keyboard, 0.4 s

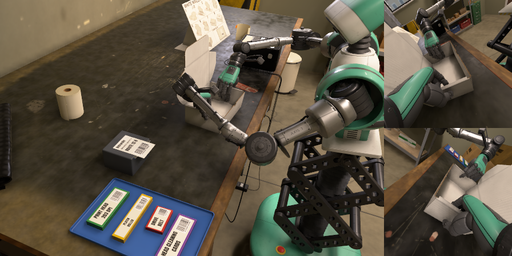R 203 719 1239, -3 100 -6, -49 -7 -87, 7, tips 15 38 123, 20 59 125, 5 60 125, -12 61 121, -28 62 109. L 94 688 1030, 21 98 -2, -38 7 -92, 0, tips 15 -40 123, 16 -58 124, 6 -45 62, -11 -43 56, -23 -41 51. Base. Camera 748, 3 59 81, 100 -5 0

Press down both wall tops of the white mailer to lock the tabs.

R> d1 r3 w1 z16 thumb 0 -11 1 index 0 10 0 middle 0 9 0 ring 0 9 0 little 0 8 0 L> s1 i11 j1 thumb 0 1 1 little 1 -1 0
